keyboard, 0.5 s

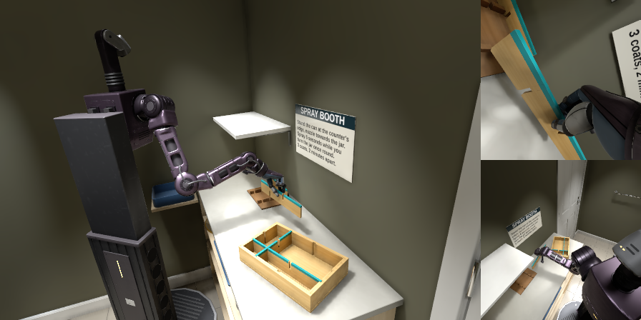R 115 526 990, 22 91 -37, 88 -2 47, 1, tips 13 33 105, 20 46 105, 5 46 105, -8 36 47, -19 35 43. Base. Camera 1510, -3 34 94, 100 9 0

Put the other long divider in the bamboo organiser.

> d2 f1 s121 i1 q6 l1 x1
